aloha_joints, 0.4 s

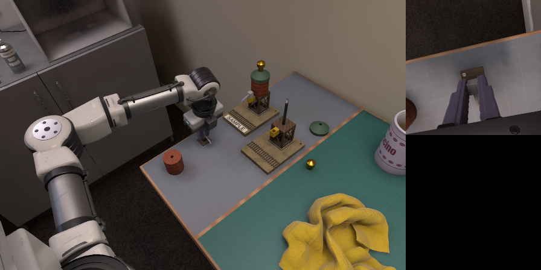R joints -85 98 95 98 -88 -86 79, 664 353 35, 1 18 -98, 100 -4 0, 14. Torso joints 687. Base. Camera 335 -157 699, 36 57 -74, 77 -63 -10
[-1.488, 1.717, 1.656, 1.705, -1.530, -1.498, 1.387, 0.12, 0.687, 0.000, 0.000, 0.000]

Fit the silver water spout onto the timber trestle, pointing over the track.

[-1.488, 1.736, 1.624, 1.705, -1.553, -1.524, 1.411, 0.10, 0.687, 0.000, 0.000, 0.000]
